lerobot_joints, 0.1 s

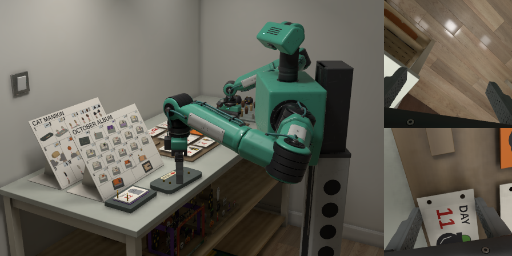R joints 72 124 -99 111 -89 63 -72, 196 -690 30, 1 0 -100, 85 -52 1, 73. L joints 110 77 -93 118 102 -102 42, 457 405 252, 0 0 -100, 0 100 0, 110. Torso joints 582. Base. Camera 453 1839 876, -2 -95 -32, -100 2 0
{"right_j1.pos": 71.8, "right_j2.pos": 123.7, "right_j3.pos": -99.3, "right_j4.pos": 111.4, "right_j5.pos": -89.1, "right_j6.pos": 62.7, "right_j7.pos": -71.7, "right_grip.pos": 67, "left_j1.pos": 109.8, "left_j2.pos": 76.6, "left_j3.pos": -93.1, "left_j4.pos": 117.8, "left_j5.pos": 101.8, "left_j6.pos": -102.1, "left_j7.pos": 42.3, "left_grip.pos": 100, "t1.pos": 582.5, "forward.pos": 0.0, "left.pos": 0.0, "turn_left.pos": 0.0}

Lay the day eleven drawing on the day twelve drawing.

{"right_j1.pos": 71.6, "right_j2.pos": 124.1, "right_j3.pos": -98.3, "right_j4.pos": 111.6, "right_j5.pos": -88.7, "right_j6.pos": 63.5, "right_j7.pos": -71.9, "right_grip.pos": 64, "left_j1.pos": 109.8, "left_j2.pos": 76.6, "left_j3.pos": -93.1, "left_j4.pos": 117.8, "left_j5.pos": 101.8, "left_j6.pos": -102.1, "left_j7.pos": 42.3, "left_grip.pos": 100, "t1.pos": 582.5, "forward.pos": 0.1, "left.pos": 0.0, "turn_left.pos": 0.0}
